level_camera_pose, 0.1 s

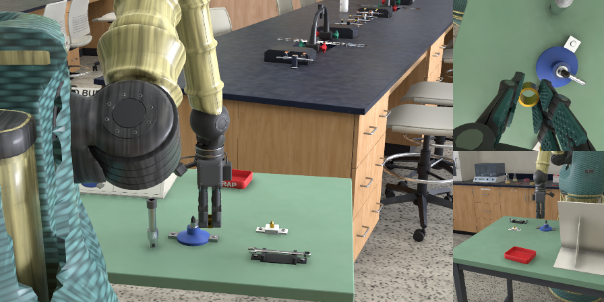R -38 637 1408, 0 100 1, -3 -1 100, 24. Camera 1575, 0 32 95, 100 0 0
R491659602500600501497499600024

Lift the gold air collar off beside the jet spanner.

R496666596500600500502500600019
